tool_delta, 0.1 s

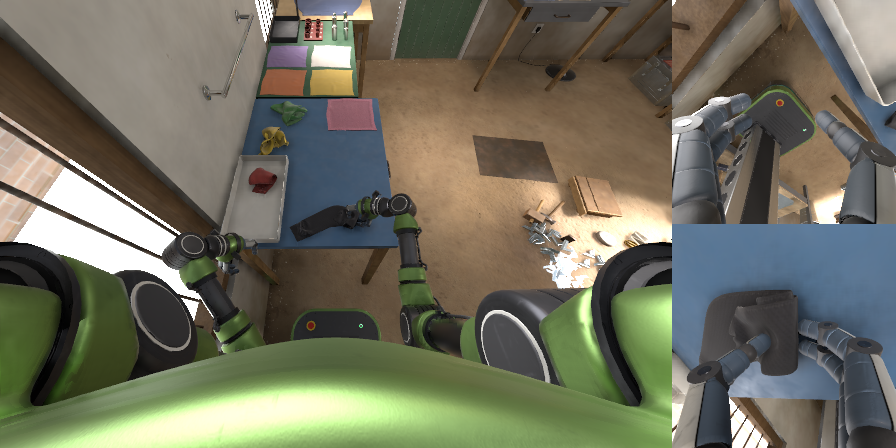R 75 792 426, -34 93 15, 86 37 -36, 27, tips 0 -22 144, 12 22 146, -12 22 146. L -312 733 235, 0 100 0, 71 0 71, 65, tips 0 42 146, 12 -41 147, -12 -41 147. Base. Head 0 63. Camera 1575, 0 89 45, 100 0 0

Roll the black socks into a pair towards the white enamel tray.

R500499502502500500495t500503500i500497500m500498500 L500500500500500500501t500500500i500500500m500500500 B500500500 E501500
